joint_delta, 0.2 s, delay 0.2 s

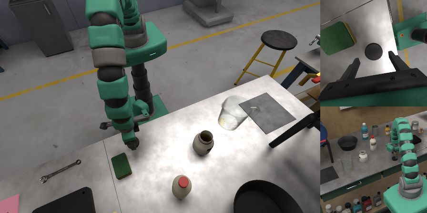R joints 19 18 2 20 -4 15 -102, 581 -218 55, -1 0 -100, -99 13 1, 83. Torso joints 438. Camera 915 -201 724, -54 21 -82, 41 91 -3

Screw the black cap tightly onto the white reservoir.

R501503501500499497500500
